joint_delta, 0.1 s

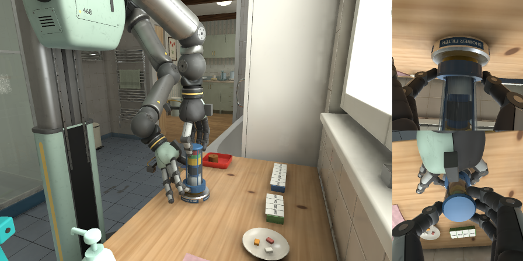R joints 88 17 -121 88 -58 -1 71, 517 -92 158, 1 1 -100, 0 100 1, 45, tips 0 -29 143, 23 22 145, 0 33 146, -23 23 145. L joints 36 3 -101 71 25 -67 -13, 510 -94 46, 71 0 -71, 1 100 1, 64, tips 0 45 145, 23 -96 135, 0 -37 146, -23 -96 135. Torso joints 902. Base. Camera 773 -702 385, -36 90 -25, 93 38 0

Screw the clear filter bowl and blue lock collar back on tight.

R492494495489502502497485t500536484i500485496m500474493r500484495 L547610495592361684454485t500477497i500507504m500531492r500507505 T498 B500500500
